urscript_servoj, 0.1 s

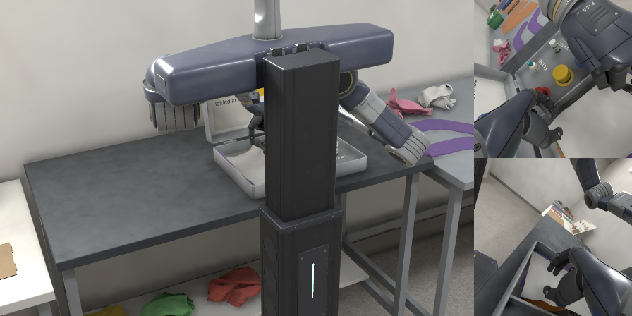R joints 104 44 -104 110 93 -81 -76, 303 -183 66, 3 26 -96, 9 96 26, 27, tips 15 26 124, 24 68 125, 6 68 125, -10 40 66, -21 39 60. L joints -20 71 -72 44 77 -70 -37, 462 -196 72, 2 25 -97, 9 96 26, 26, tips 15 -26 124, 24 -67 125, 6 -68 125, -10 -41 66, -22 -39 59. Torso joints 637. Base. Camera -1145 629 924, 81 -38 -45, -44 -90 -3
servoj([1.8177, 0.7648, -1.8155, 1.9286, 1.6199, -1.4199, -1.3342]) # right
rq_move(183) # right
set_thumb([0.015, 0.026, 0.124]) # right
set_index([0.024, 0.068, 0.125]) # right
set_middle([0.006, 0.068, 0.125]) # right
set_ring([-0.010, 0.040, 0.066]) # right
set_little([-0.021, 0.039, 0.060]) # right
servoj([-0.3481, 1.2371, -1.2515, 0.7622, 1.3483, -1.2242, -0.6469]) # left
rq_move(185) # left
set_thumb([0.015, -0.026, 0.124]) # left
set_index([0.024, -0.067, 0.125]) # left
set_middle([0.006, -0.068, 0.125]) # left
set_ring([-0.010, -0.041, 0.066]) # left
set_little([-0.022, -0.039, 0.059]) # left
set_torso([0.637])
set_base([0.000, 0.000, 0.0000])

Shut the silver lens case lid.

servoj([1.8169, 0.7665, -1.8117, 1.9311, 1.6216, -1.4219, -1.3315]) # right
rq_move(181) # right
set_middle([0.006, 0.068, 0.126]) # right
set_little([-0.021, 0.039, 0.059]) # right
servoj([-0.3386, 1.2368, -1.2529, 0.7800, 1.3422, -1.2218, -0.6303]) # left
rq_move(183) # left
set_middle([0.006, -0.067, 0.125]) # left
set_little([-0.021, -0.039, 0.059]) # left
set_base([0.000, 0.000, 0.0003])
